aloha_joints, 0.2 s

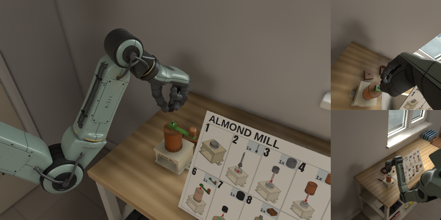R joints 31 27 120 3 -110 -2, 576 -260 238, 1 0 -100, 89 -45 1, 10, tips 20 41 149, 31 70 150, 8 70 150, -13 52 68. Torso joints 672. Camera 24 -589 727, 66 42 -62, 49 -87 -6
[0.533, 0.470, 2.095, 0.046, -1.913, -0.035, 0.09, 0.020, 0.041, 0.149, 0.031, 0.070, 0.150, 0.008, 0.070, 0.150, -0.013, 0.052, 0.068, 0.672]

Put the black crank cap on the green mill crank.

[0.546, 0.468, 2.095, 0.048, -1.916, -0.037, 0.00, 0.020, 0.054, 0.145, 0.030, 0.064, 0.148, 0.008, 0.063, 0.148, -0.013, 0.051, 0.068, 0.672]
